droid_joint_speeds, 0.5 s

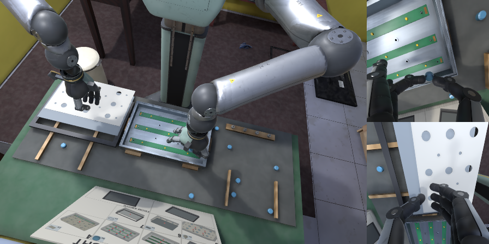R joints 109 48 -121 120 -69 2 -20, 450 -243 946, 1 0 -100, -100 0 -1, 10, tips 0 -15 145, 23 13 146, 0 13 146, -23 13 146. L joints 99 30 -114 101 -70 3 46, 517 157 914, 0 1 -100, 41 91 1, 11, tips 0 18 129, 23 -87 141, 0 -11 131, -23 -82 143. Torso joints 771. Base. Camera 792 114 1608, -48 -1 -88, -21 97 11

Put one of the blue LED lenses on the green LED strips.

[0.00, 0.00, 0.00, 0.00, 0.00, 0.00, 0.00, 0.92, 0.000, 0.000, 0.000, 0.000, 0.000, 0.000, 0.000, 0.000, 0.000, 0.000, 0.000, 0.000, -0.06, -0.04, 0.00, -0.03, 0.03, -0.04, 0.03, 1.00, 0.000, 0.000, 0.000, 0.000, 0.000, 0.000, 0.000, 0.000, 0.000, 0.000, 0.000, 0.000, 0.000, 0.000, 0.000, 0.000]
